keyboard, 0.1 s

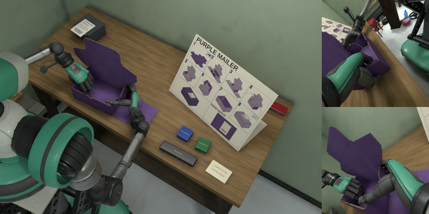R -194 1233 874, -85 11 51, 51 -5 86, 96, tips 31 -18 120, 20 113 120, 4 111 123, -12 106 122, -28 102 104. L -366 1279 927, 0 100 1, -82 -1 57, 24, tips 15 -30 123, 21 -69 125, 4 -68 124, -12 -66 122, -28 -68 109. Base. Camera 2103, 0 84 54, 100 0 0

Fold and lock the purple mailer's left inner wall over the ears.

L> a1 x17 thumb 1 -2 -1 index 0 2 -1 little 0 1 0
